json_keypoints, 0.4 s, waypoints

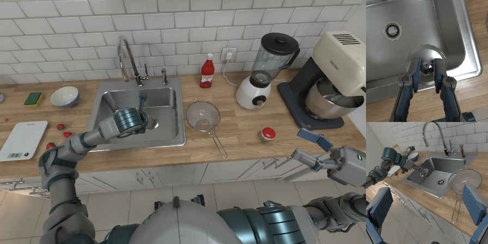R 213 -326 1284, 71 69 -13, 62 -71 -35, 96. L 478 76 1061, 52 -17 -84, -32 -95 0, 19. Base. Camera 78 -18 1648, 54 -7 -84, -14 -99 0
{"right": {"points": [127.4, -408.8, 1300.3, 176.9, -285.2, 1304.3, 248.7, -367.0, 1264.1]}, "left": {"points": [416.2, 97.3, 1161.5, 471.9, 57.9, 1060.9, 484.5, 94.9, 1061.0]}, "base": [0.0, 0.0, 0.000]}

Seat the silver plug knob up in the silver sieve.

{"right": {"points": [127.6, -407.4, 1300.8, 177.2, -283.7, 1304.6, 248.9, -365.6, 1264.6]}, "left": {"points": [416.3, 98.6, 1161.4, 475.1, 68.1, 1060.8, 481.6, 87.0, 1060.9]}, "base": [0.0, 0.2, 0.000]}
